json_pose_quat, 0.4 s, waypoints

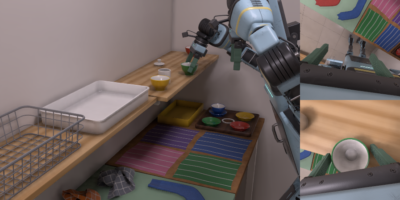R 480 -305 396, 41 8 -91, 18 -98 -1, 103. L 313 189 542, 0 0 -100, 0 -100 0, 110. Base. Camera 451 1475 842, 11 -94 -33, -99 -12 0
{"right": {"position": [0.480, -0.305, 0.396], "rotation": [0.024, -0.972, -0.088, -0.214], "gripper": 0.103}, "left": {"position": [0.313, 0.189, 0.542], "rotation": [0.000, 1.000, 0.000, 0.000], "gripper": 0.110}, "base": [0.000, 0.000, 0.000]}

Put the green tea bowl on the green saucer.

{"right": {"position": [0.480, -0.305, 0.397], "gripper": 0.094}}
